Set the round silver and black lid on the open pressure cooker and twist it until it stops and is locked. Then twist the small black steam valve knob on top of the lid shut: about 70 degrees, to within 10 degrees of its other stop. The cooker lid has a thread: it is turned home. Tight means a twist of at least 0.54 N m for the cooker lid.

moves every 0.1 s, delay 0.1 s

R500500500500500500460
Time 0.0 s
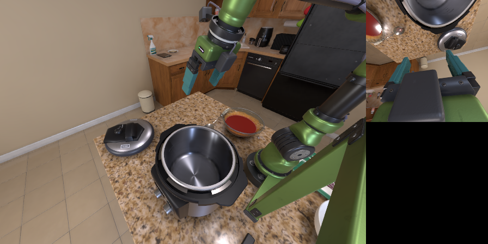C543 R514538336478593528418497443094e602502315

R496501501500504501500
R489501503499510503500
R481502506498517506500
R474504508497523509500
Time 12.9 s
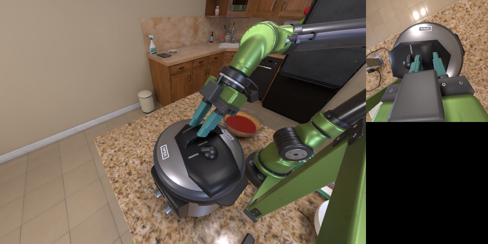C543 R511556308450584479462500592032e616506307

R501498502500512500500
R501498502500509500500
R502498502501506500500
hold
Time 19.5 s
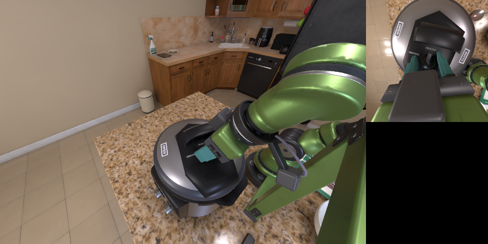C543 R516561296469590531570500571050e612512281

R500496499
R500488499
R501479501500500500540
R501470503500499500540
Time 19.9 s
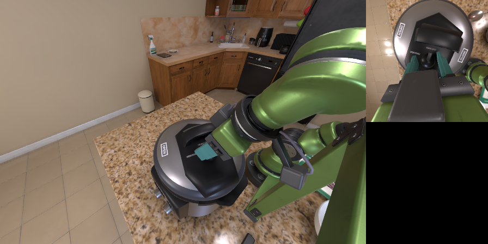C543 R517556296469590531570500571050e612512282

R503464507500496500540
R505462513500492500540
R506467515500491500528
R505475513500493500500
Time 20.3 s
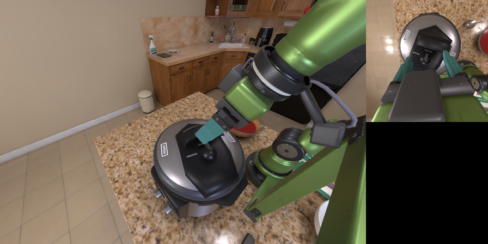C543 R519540301466590527563500578090e613510287

R503484508500496500500
hold
R500499501
hold
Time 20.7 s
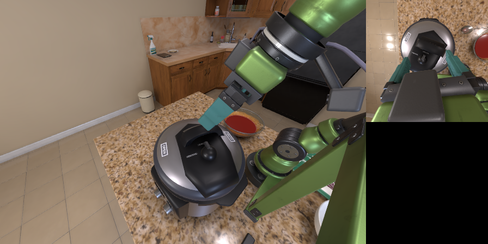C543 R519536303465590526560501580094e613509288

hold
hold
hold
hold
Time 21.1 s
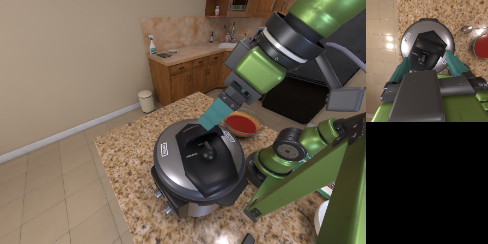C543 R519536303465590526560500580094e613509288

hold
hold
hold
hold
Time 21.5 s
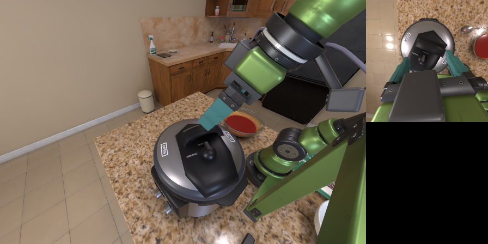C543 R519536303465590526560500580094e613509288

hold
hold
hold
hold
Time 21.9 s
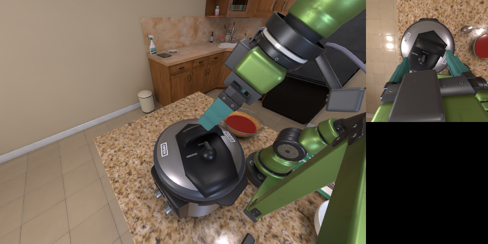C543 R519536303465590526560500580094e613509288

hold
hold
hold
hold
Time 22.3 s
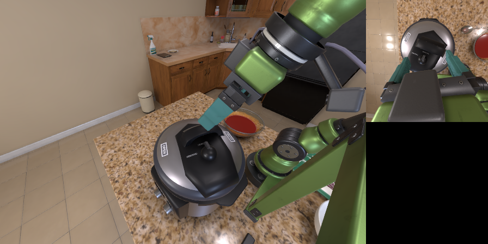C543 R519536303465590526560500580094e613509288

done
